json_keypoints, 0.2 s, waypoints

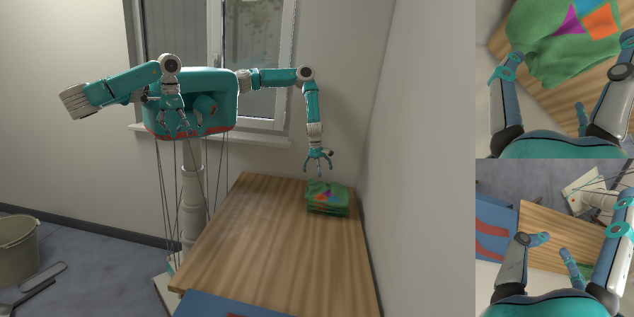R 350 -229 1279, 0 0 -100, -23 97 0, 26, tips 0 -20 123, 96 0 108, 0 20 123, -96 0 108. L 402 509 981, 9 19 -98, 74 -67 -6, 126, tips 0 96 107, 64 0 124, 0 -97 108, -64 0 124. Base. Camera 1249 -574 1560, -76 53 -38, 56 83 3
{"right": {"points": [350.2, -229.6, 1399.2, 355.3, -251.5, 1279.1, 344.7, -206.9, 1279.3], "thumb": [0.0, -19.5, 123.2], "index": [96.2, 0.0, 108.4], "middle": [0.0, 19.7, 123.2], "ring": [-96.1, 0.0, 108.4]}, "left": {"points": [391.0, 486.1, 1098.5, 456.0, 460.3, 976.6, 347.6, 557.9, 985.8], "thumb": [0.0, 96.4, 106.7], "index": [63.7, 0.0, 124.4], "middle": [0.0, -96.7, 107.5], "ring": [-63.7, 0.0, 124.4]}, "base": [0.0, 0.0, 0.000]}

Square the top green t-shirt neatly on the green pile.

{"right": {"points": [350.4, -229.7, 1398.8, 355.4, -251.6, 1278.7, 344.7, -206.9, 1278.9], "thumb": [0.0, -20.1, 123.4], "index": [96.7, 0.0, 108.8], "middle": [0.0, 19.4, 123.2], "ring": [-95.8, 0.0, 108.6]}, "left": {"points": [411.8, 526.4, 1082.5, 468.1, 491.4, 958.6, 365.6, 595.0, 968.9], "thumb": [0.0, 96.3, 106.6], "index": [59.7, 0.0, 124.4], "middle": [0.0, -96.5, 107.8], "ring": [-59.7, 0.0, 124.4]}}
